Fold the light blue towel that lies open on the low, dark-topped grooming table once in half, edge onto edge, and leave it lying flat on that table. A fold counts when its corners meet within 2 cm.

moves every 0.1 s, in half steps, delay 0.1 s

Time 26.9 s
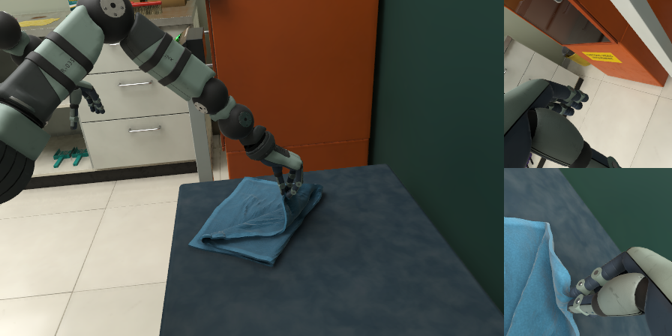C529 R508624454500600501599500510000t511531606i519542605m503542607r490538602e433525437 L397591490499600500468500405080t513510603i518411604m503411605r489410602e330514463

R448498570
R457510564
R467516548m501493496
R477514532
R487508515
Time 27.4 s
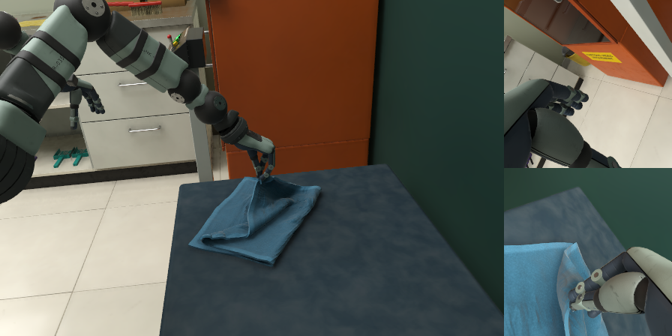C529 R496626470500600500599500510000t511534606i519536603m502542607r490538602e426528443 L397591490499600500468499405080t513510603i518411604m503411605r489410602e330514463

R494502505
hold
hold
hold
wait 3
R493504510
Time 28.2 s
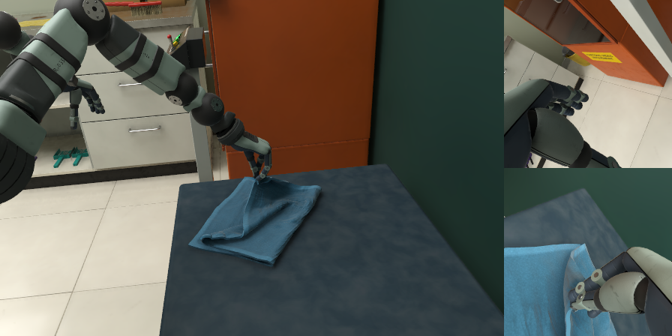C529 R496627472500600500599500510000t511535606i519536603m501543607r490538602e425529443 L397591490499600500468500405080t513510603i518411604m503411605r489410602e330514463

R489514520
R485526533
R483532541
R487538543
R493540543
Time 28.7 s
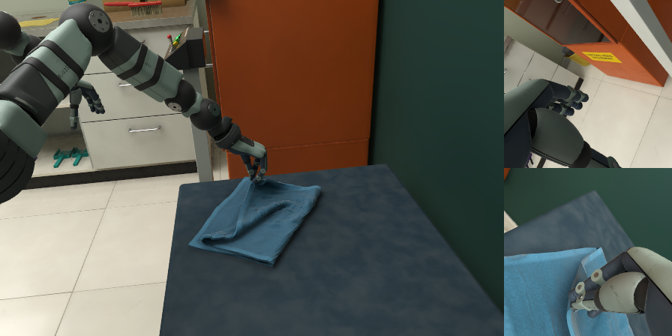C529 R492636482500600500599500510000t511535606i519536603m501543607r490538602e425537448 L397591490499600500468500405080t513510603i518411604m503411605r489410602e330514463

R498534534
R499524522i498495498
R499510512t503512496i498499499m502497497r499504501
Rt502498499i499509502m502506498r499512501
Rt501488499i499516502m501512499r500515500
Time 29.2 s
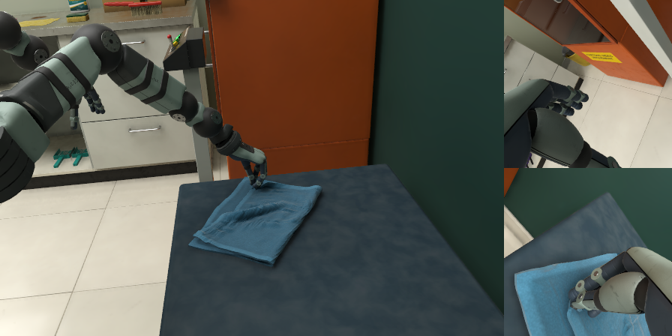C529 R493640487500600500599500510000t512536605i518540605m502545607r489542603e426544450 L397591490499600500468500405080t513510603i518411604m503411605r489410602e330514463

Rt501486499i500515501m501512499r500511500
Rt501487499i499512500m501510499r501508499
Rt500494499i499508499m501506498r500505500
Rt500499500i499506499m501503498
Rm501501499
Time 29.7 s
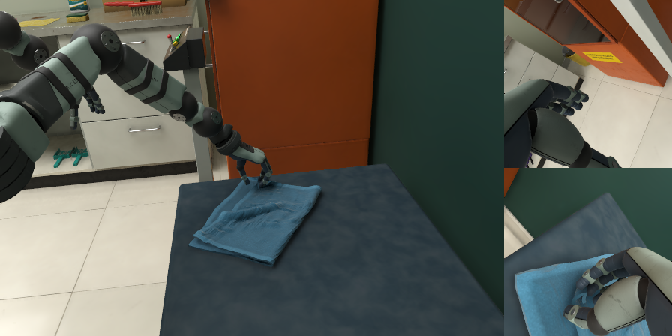C529 R493640487500600500599500510023t513522604i518556605m503560605r489556602e426543450 L397591490499600500468500405080t513510603i518411604m503411605r489410602e330514463

Rm501499499
Ri499502501m501497500
Ri499501501m501496500
Rm500495500
Ri500501501m500494499
Ri500501501m500494499
Rm501494499
hold
Rm501495499
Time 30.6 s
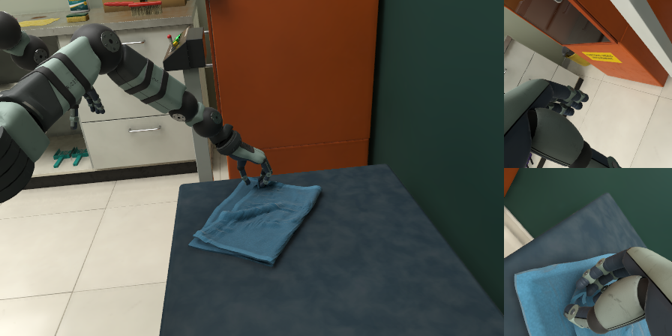C529 R493640487500600500599500510020t513523604i518555605m504557605r489556602e426543450 L397591490499600500468500405080t513510603i518411604m503411605r489410602e330514463

R497494499t500497500i500506501m501498499r500502500
R497478499t500496500i500508501m500500499r500504500
R497458497i499509501m500501499e488478497
R493434494i499509500
R488418492
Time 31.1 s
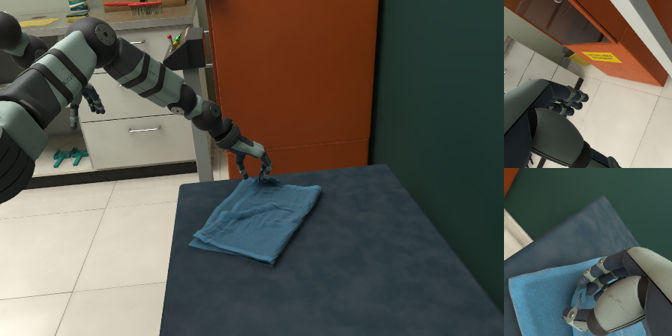C529 R492632486500600500599500510028t512519604i517561606m503559605r489560602e423538449 L397591490499600500468500405080t513510603i518411604m503411605r489410602e330514463

R477414488
R468424484i500502500m501500500
R464446484i501500500
R467468485i500499500
R481486491i500498500
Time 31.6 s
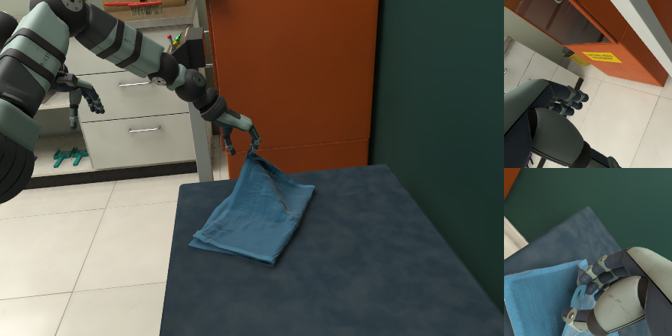C529 R484615483500600500599499510030t512519604i518564605m504559605r489560602e415524443 L397591490499600500468500405080t513510603i518411604m503411605r489410602e330514463

Ri499497500m499500500
R499500498m499501501
Ri500496500
hold
Rm500501500
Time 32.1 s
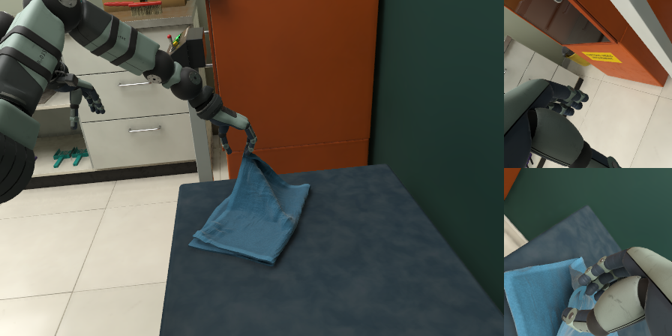C529 R484615482500600500599500510028t512519604i518561606m503559605r489560602e414523443 L397591490499600500468500405080t513510603i518411604m503411605r489410602e330514463

Ri500498499m500501500
Ri500498499
R503506501500496500500m500501500
R511518506500490500500m500501500
R518534511500486500500
R522548514500486500500
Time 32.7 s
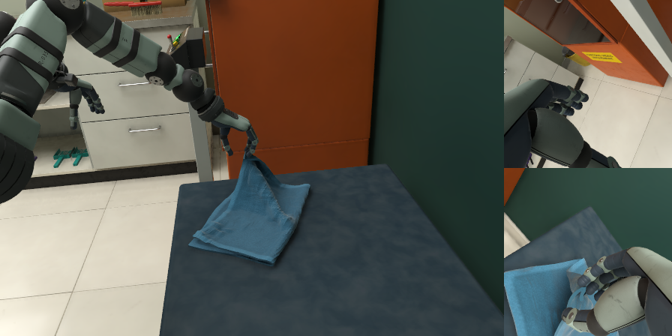C529 R486618484500600500599500515028t512519604i518558605m503560605r489560602e418526444 L397591490499600500468500405080t513510603i518411604m503411605r489410602e330514463

R516556517500486500500i499500500
R506560522500486500500i500501501
R489556525502486499500
R476552524501486497500
R472542520499486498500m500499500
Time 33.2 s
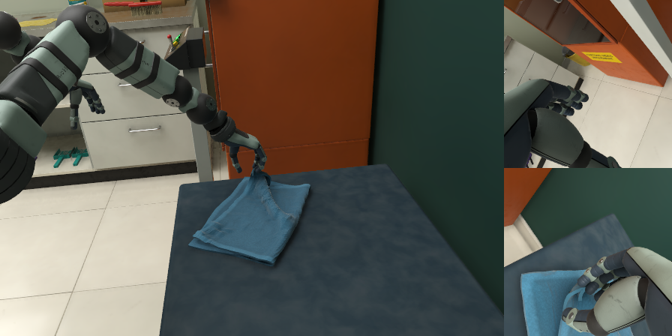C529 R488634489500600500596500528028t512519604i518559606m503560605r489560602e422538449 L397591490499600500468500405080t513510603i518411604m503411605r489410602e330514463

R474530514500486500500
R482516508502490499500
hold
R496498500
hold
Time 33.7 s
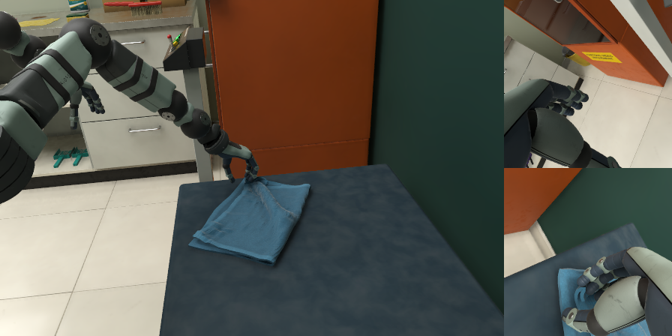C529 R483640492500600500593500536028t512519604i518559606m503560605r489560602e421541451 L397591490499600500468500405080t513510603i518411604m503411605r489410602e330514463

hold
Rt500498500i499503500m500499499
Rt500491501i499511501m501489492r501493497
Rt500481501i497521500m501479478r501480485
Rt500475499i496525498m502480466r502474467
Rt500478498i496519497m501489468r502481462
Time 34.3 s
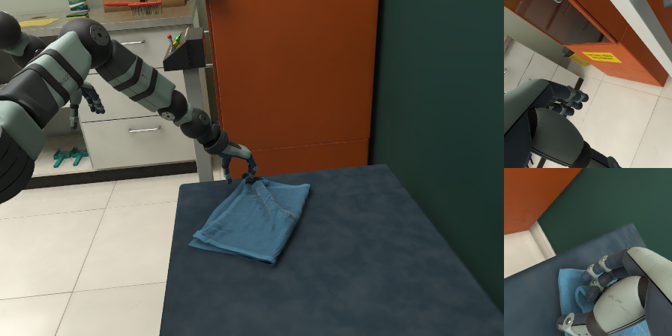C529 R483640492500600500593500536044t512503606i515579606m504540584r490540587e421541451 L397591490499600500468500405080t513510603i518411604m503411605r489410602e330514463

Rm501497479r501494472
Rr500500484
Rm500499496r500500493
Rr500500496
hold
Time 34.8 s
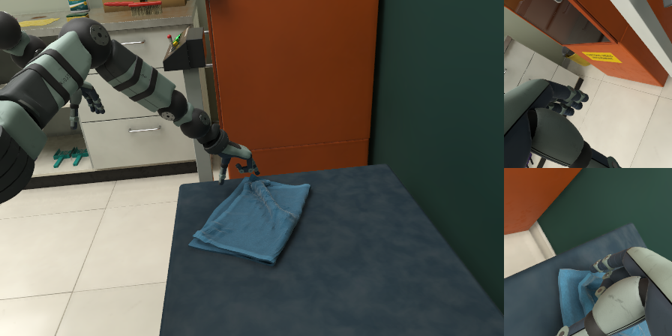C529 R483640492500600500593500536061t512489603i513589604m505536563r491534556e421541451 L397591490499600500468500405080t513510603i518411604m503411605r489410602e330514463

hold
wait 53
R499494498500486500500t500508501i500492501
R500490500500472500500t500511501i500488501
R504488498500468500500t500513501i500487501
R505488498500468500500t500512500i500489500e513496494
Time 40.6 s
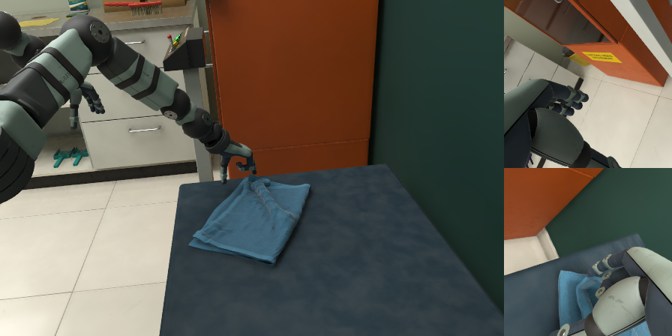C529 R484638492500600500585500553042t512501604i513576605m505536562r491534556e423539449 L397591490499600500468500405080t513510603i518411604m503411605r489410602e330514463

R506488499500468500500t500512500i500489500
R509490500500468500500t500512500i500489500
R512490501500470500500t500512500i500489500
R512492503500470500500t500510500
R514494502500468500500t500508500
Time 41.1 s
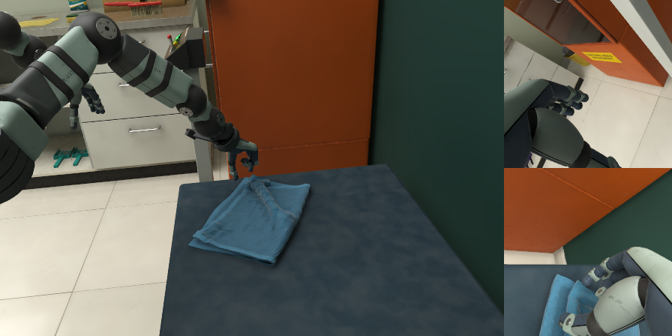C529 R487637493500600500568500573020t512517604i513562605m505536562r491534556e429538447 L397591490499600500468500405080t513510603i518411604m503411605r489410602e330514463

R513496500499468498500t501502500i500496500
R512498501500468500500i500499500
R512500501500468500500t500503499i500496499r500500499
R511502499500468500500t500501500i500499500r501500500
R509504500502468499500t500501500i500499500
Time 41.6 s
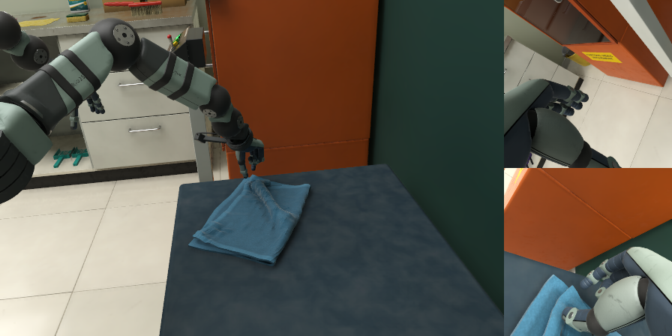C529 R490637494500600500543500590014t513521604i513558605m505536562r492534555e438542444 L397591490499600500468500405080t513510603i518411604m503411605r489410602e330514463

R506506499500468500500t500505499i500495499m500500499r500500499
R502506499500472500500t500500501i499500500m500501500r499500500
R499508498500482500500t500501500i500499500
R497512499t500505499i500496499m500500499r500500499
R497514499t500499500i500500501m500500501r500500501
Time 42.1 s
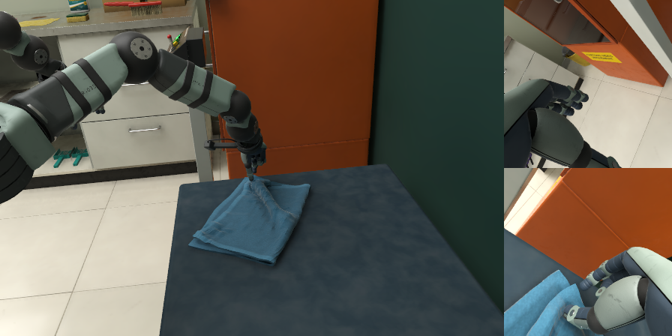C529 R492640494500600500523500597011t513523604i513556605m505537562r491534555e444547442 L397591490499600500468500405080t513510603i518411604m503411605r489410602e330514463

R497514499
R497510499i500503501m500500501r500500501
R497508499
hold
hold
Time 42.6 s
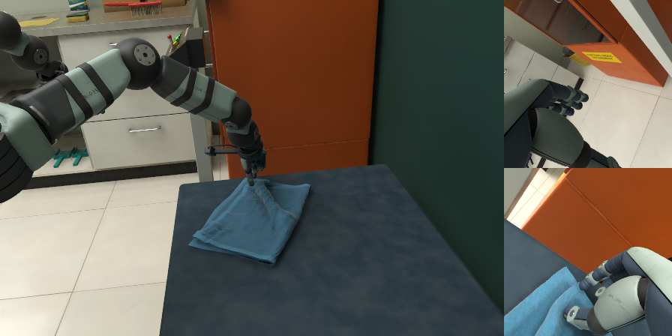C529 R491643494500600500524500597013t513521604i513558605m505536562r491534556e445550442 L397591490499600500468500405080t513510603i518411604m503411605r489410602e330514463

hold
R504494505502516499500
R509492511502528499500
R506496508500522500500
R501504502
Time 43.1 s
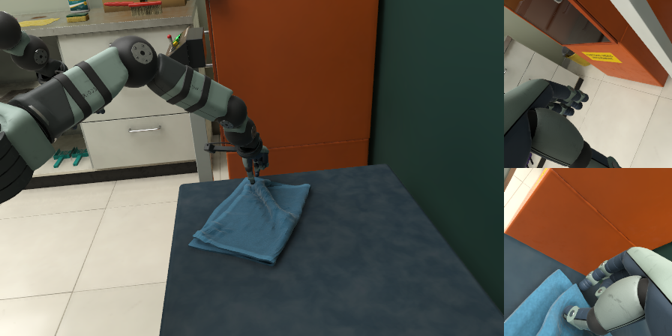C529 R493642495500600500537500593013t513521604i513558605m505536562r491534556e443548443 L397591490499600500468500405080t513510603i518411604m503411605r489410602e330514463

R499506498
R499504498
R497502499
hold
R497498499
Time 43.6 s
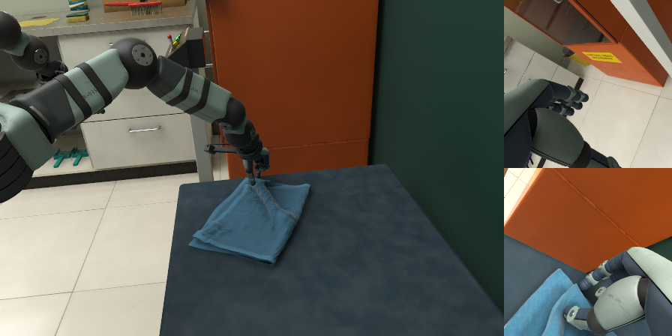C529 R493644495500600500537500593013t513521604i513558605m505536562r491534556e443550443 L397591490499600500468500405080t513510603i518411604m503411605r489410602e330514463

hold
Rt500502500i500498500
R497498497t500503499i500497499
R497498493t501508498i501492498m500500498r500500498
R496498491t501512497i501488497m500500497
R495498494t501511497r500500497
R495498494i501493498m500500497
R497498493t500506499i501495499m500500497r500500498
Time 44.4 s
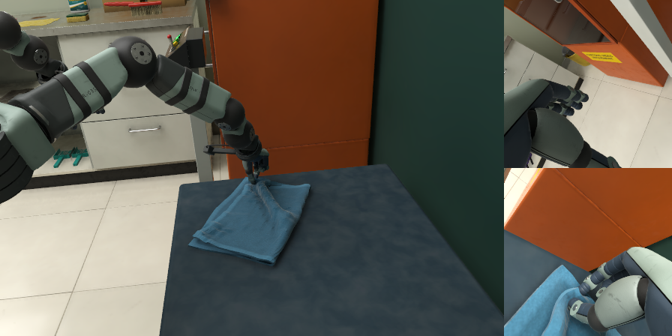C529 R493644494500600500537500593000t513531602i514547603m505536560r491534553e442549443 L397591490499600500468500405080t513510603i518411604m503411605r489410602e330514463

R497498493r500500498
R495498494t500506498m500500497r500500498
R496498495t500507498i501493498r500500498
R497496497m500500497r500500498
R497490499t500507498r500501498
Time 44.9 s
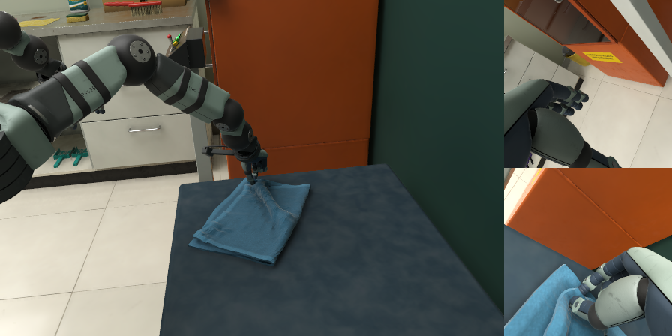C529 R492644493500600500537500593000t513532603i514547604m505537555r491534550e442548443 L397591490499600500468500405080t513510603i518411604m503411605r489410602e330514463

R494486501t500508498i501492497m500501498r500501498
R488482503r500501498
R483484506m500501499
R479490507t500509497r500501499
R477494508
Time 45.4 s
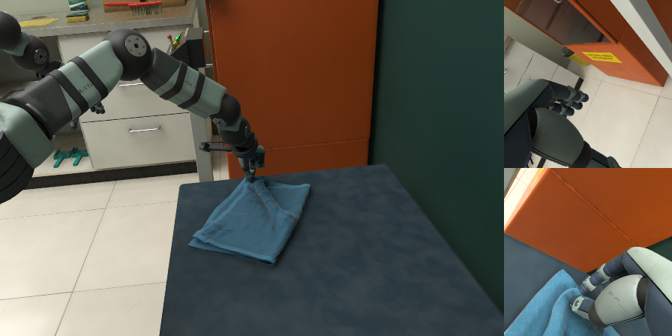C529 R490641494500600500537500593000t513533603i514547604m505538553r491535547e440545444 L397591490499600500468500405080t513510603i518411604m503411605r489410602e330514463

R481500506
R485506505
hold
hold
hold
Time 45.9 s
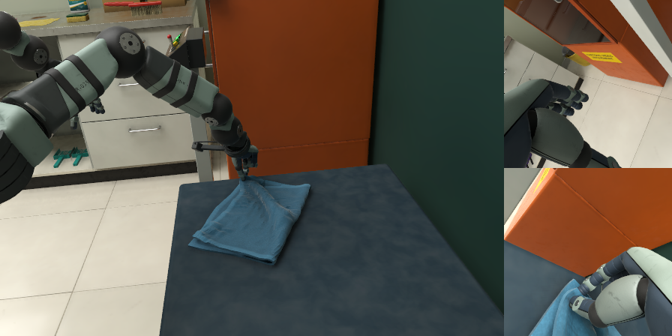C529 R486641495500600500537500593000t513533603i514547604m505538553r491536547e438545445 L397591490499600500468500405080t513510603i518411604m503411605r489410602e330514463

R499500503t500507498
R500504504t500502499i500497499m500499504r500499503
R500504504t499493501i499506501m500498506r500499504
R502502504i499505501m500499505r500497506
R502500504t500490501i499509501m500500503r500498506
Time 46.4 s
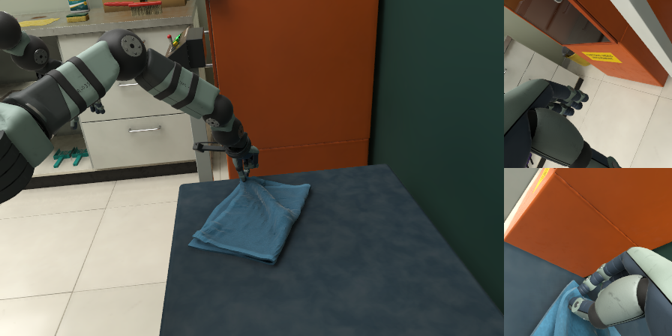C529 R487642496500600500537500593002t512528604i513551605m505536558r491534551e438546445 L397591490499600500468500405080t513510603i518411604m503411605r489410602e330514463

R499494503t500496501i499503501m500500502r500499505
R497472499t501495500i500505500m500500502
R495448494t500495500i500505500m500500502r500501501
R491444480m500500502
R488454468m500500502
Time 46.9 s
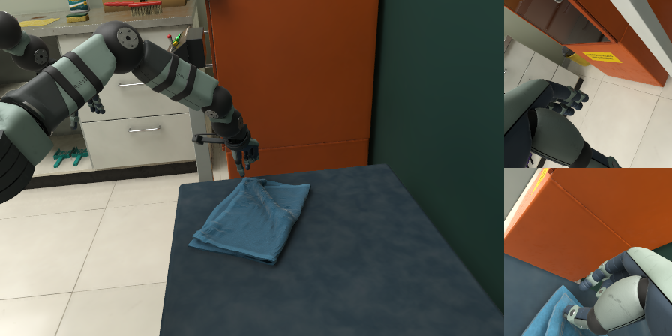C529 R486634495500600500537500593015t513520604i513559605m506536561r491534556e436539444 L397591490499600500468500405080t513510603i518411604m503411605r489410602e330514463

R492472477
hold
hold
hold
R487498477t500502500i500498500e490494502
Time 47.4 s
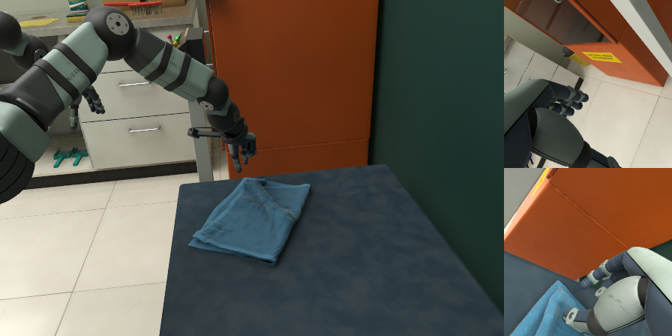C529 R485631492500600500537500593016t512519604i513560605m506536562r491534556e435536443 L397591490499600500468500405080t513510603i518411604m503411605r489410602e330514463

R478496451t500504499i500496499r500500499e485484500
R468496425502500499500t500502500i500498500r500500499
R459498406t500503500i500497500
R457500396502500499500t501507499i501493499m500500498r500500499
R457500396t500499500i500501500m500501500r500500501
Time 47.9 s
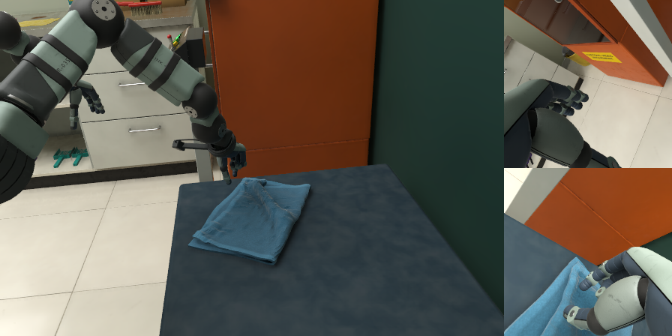C529 R477631472501600502537498593010t513524604i513555605m506536562r491534555e432528440 L397591490499600500468500405080t513510603i518411604m503411605r489410602e330514463

R456502395i500502500m500500501r500500501
R456506395500500500500
R457512396
R458516403502498499500
R467522423
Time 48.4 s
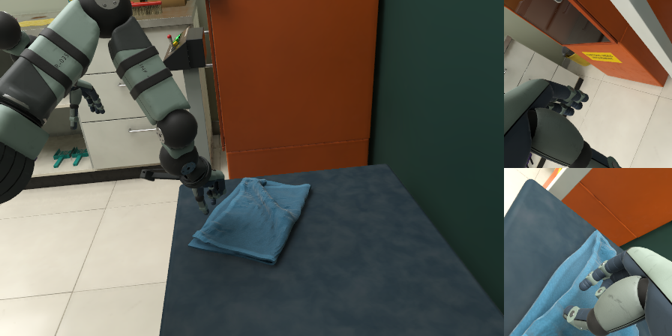C529 R466633445501600503537497593013t512521604i513557605m506536563r491534556e443525430 L397591490499600500468500405080t513510603i518411604m503411605r489410602e330514463

R479526450
R488518475500500500500
R494506492e506512504
hold
hold
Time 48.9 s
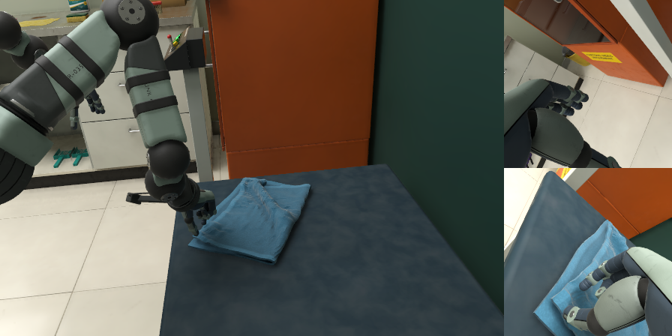C529 R463637438501600503537496593013t512521604i513557605m506536563r491534556e450529427 L397591490499600500468500405080t513510603i518411604m503411605r489410602e330514463

R500506500500504500500
R503514501500508500500
R501520502500510500500
R500520500500512500500
R500520500500512500500
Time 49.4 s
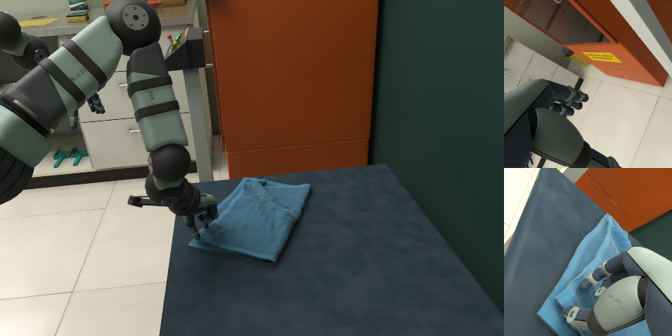C529 R463641438501600503544497590013t512521604i513557605m506536563r491534556e450532429 L397591490499600500468500405080t513510603i518411604m503411605r489410602e330514463

R498516501502510499500
hold
hold
R499500498
Ri499501500
Rt500500501
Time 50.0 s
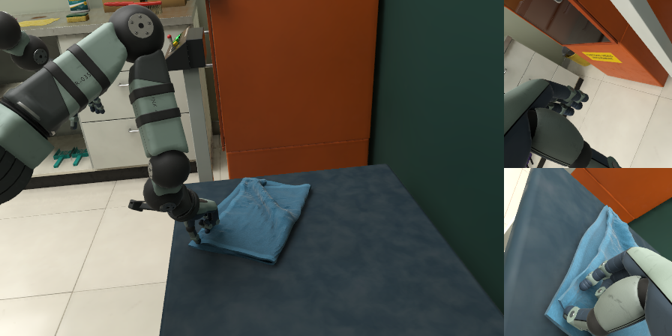C529 R464643439502600504548496588013t512521604i513557605m506536563r491534556e451535430 L397591490499600500468500405080t513510603i518411604m503411605r489410602e330514463

R495496494
R492494488
R493498490
R498502495t500502500i500499500
R500504500
R502502504t501507498i501494499m500500499r500500499
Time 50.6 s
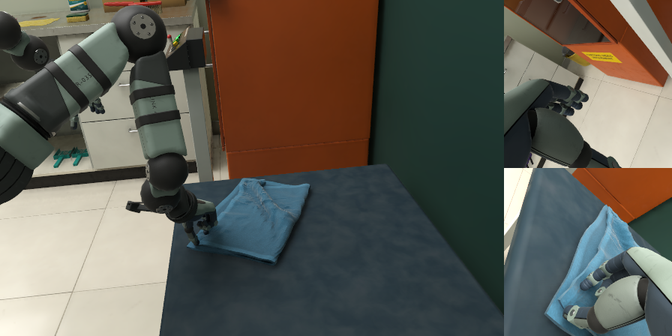C529 R463643437502600504548496588012t512522605i512558605m506536563r491534556e452535429 L397591490499600500468500405080t513510603i518411604m503411605r489410602e330514463

R501500506t501512497i502490498m500500497r500500497
R501500506t501513496i502488497
R502500505m500500497
R502498505t501507498i501493498m500500497r500500498
R502498505r500500498
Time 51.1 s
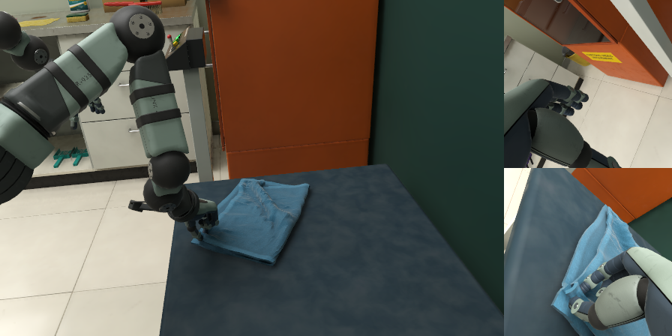C529 R464644439502600504548496588000t513532603i514549604m506536559r491534553e450535430 L397591490499600500468500405080t513510603i518411604m503411605r489410602e330514463

R500498504i501494498m500500497r500500498
R499498503t501508498i501493498r500500498
Rm500500497r500500498
R497490499r500501498
R497478497t501508497i501492497m500500498r500501498
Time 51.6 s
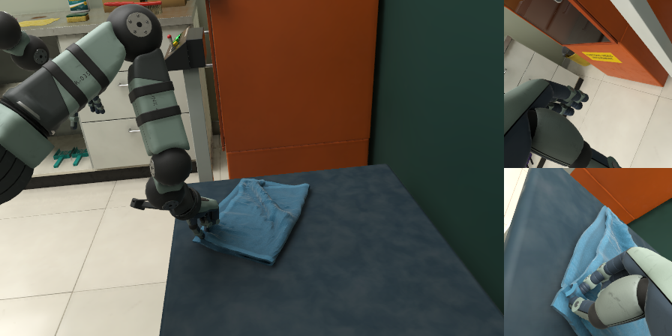C529 R464643440502600504548496588000t513532603i514549604m506536555r491534550e449534431 L397591490499600500468500405080t513510603i518411604m503411605r489410602e330514463

R492470493t501509497m500501498r500501498
R490470487
R484484483r500501499
R482500480
R486514484498502501500
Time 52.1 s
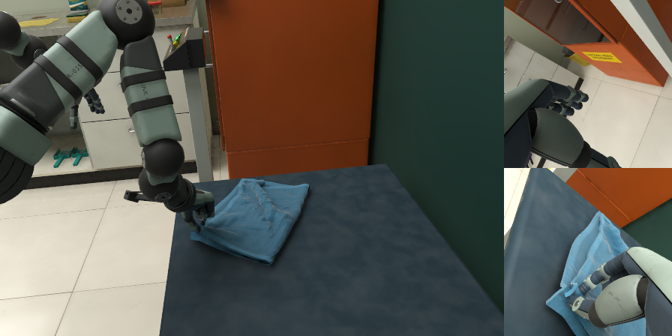C529 R462638437502600504548496588000t513533603i514549604m506537553r491536547e450529427 L397591490499600500468500405080t513510603i518411604m503411605r489410602e330514463

R491518491
R494512496499500498500
hold
hold
hold
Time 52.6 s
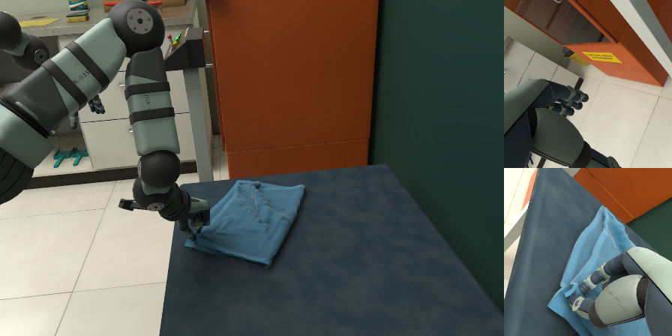C529 R460641436502600503548496587000t513533603i514549604m506537553r491536547e452532427 L397591490499600500468500405080t513510603i518411604m503411605r489410602e330514463

R498500496t501507498i501493498
R498502495t500501500i500498500m500500502r500499503
R495500494t500492501i499505501m500499506r500499504
R495494494t500493501i499504501r500497506
R495488494t500490501i499508501r500498506
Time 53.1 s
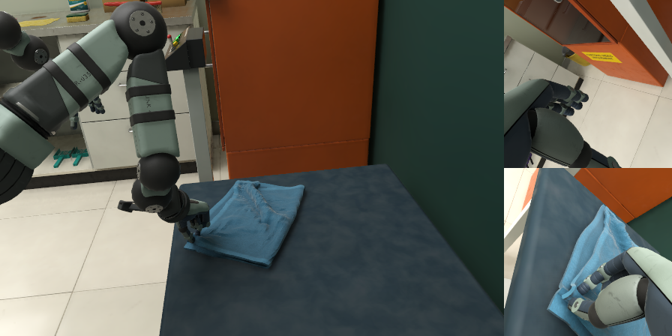C529 R460641434502600503548496587006t513526604i513553605m506536558r491534552e453533426 L397591490499600500468500405080t513510603i518411604m503411605r489410602e330514463

R495484494r500499504
R496488495i500504500m499500502
Rr500501501
Rm500500502
R499498498m500500502
hold
Re513488474
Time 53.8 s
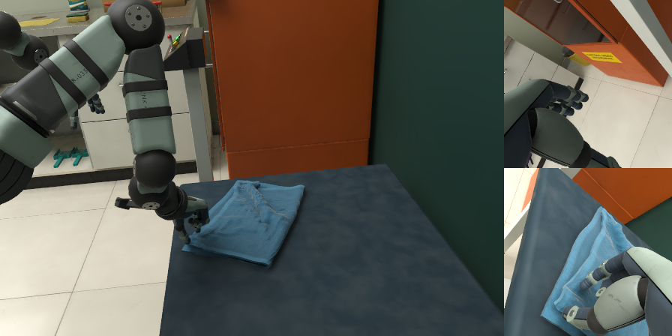C529 R459639434502600503548496587014t513521605i513558605m505536561r491534556e452531425 L397591490499600500468500405080t513510603i518411604m503411605r489410602e330514463

Re527478444
Re532476426
Re530482422
Re529490423
R499498498e525496425
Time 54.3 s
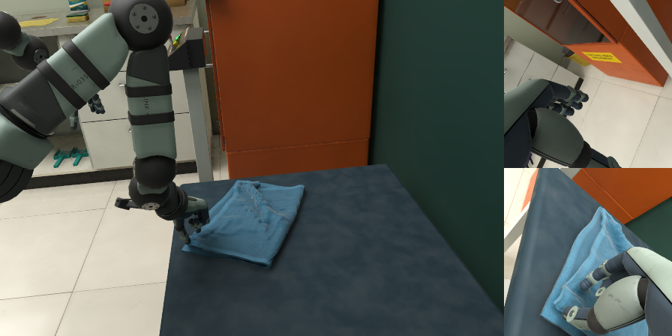C529 R459639434502600503548496588014t513521605i513558605m505536562r491534556e461526406 L397591489499600500468500405080t513510603i518411604m503411605r489410602e330514463

R501496502500510500500e510494458
R503492507500526500500
R509488516500536500500
R513486525500538500500
R516486530500538500500
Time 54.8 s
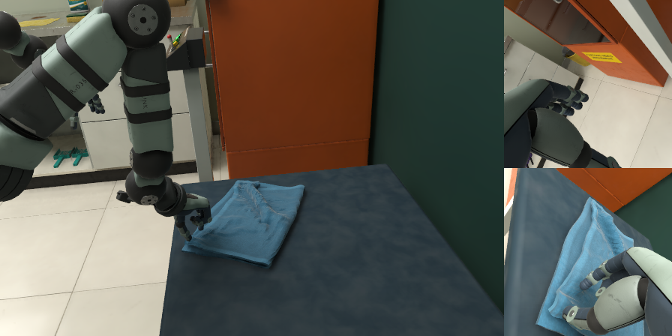C529 R461638436502600503564497577014t513521605i513558605m505536562r491534556e453521414 L397591490499600500468500405080t513510603i518411604m503411605r489410602e330514463

R518486534501540502500
R519488537503540501500
R519492537502540499500
R517494538500542500500
R517494538500542500500
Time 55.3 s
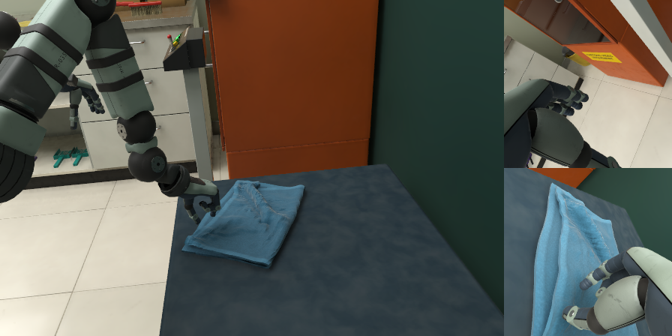C529 R467635446503600501587497549014t513521605i513558605m505536562r491534556e427520437 L397591490499600500468500405080t513510603i518411604m503411605r489410602e330514463

R517496538502540499500
R519498537502538499500
R519500537501540502500
R518500540501540502500
R517504536500538500500
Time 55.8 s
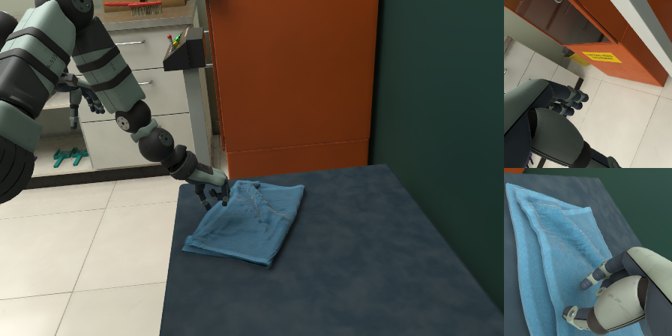C529 R472635457503600501599497514014t513521605i513558605m505536562r491534556e420525443 L397591490499600500468500405080t513510603i518411604m503411605r489410602e330514463

R513508534500538500500
R509510524500538500500
R507512515500538500500
R503508507500528500500
hold
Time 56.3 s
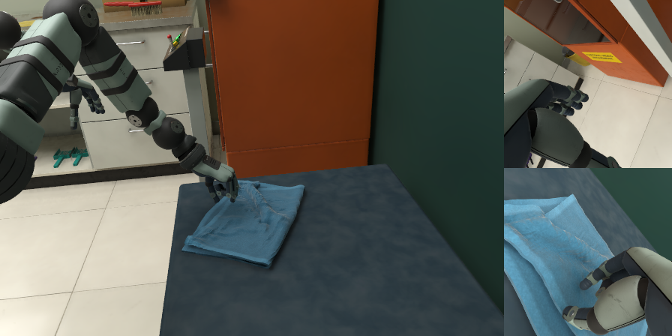C529 R476638464503600499597497477014t513521605i513558605m505536562r491534556e420531447 L397591490499600500468500405080t513510603i518411604m503411605r489410602e330514463

hold
R498500496
R501510497
R503520497
R504524498
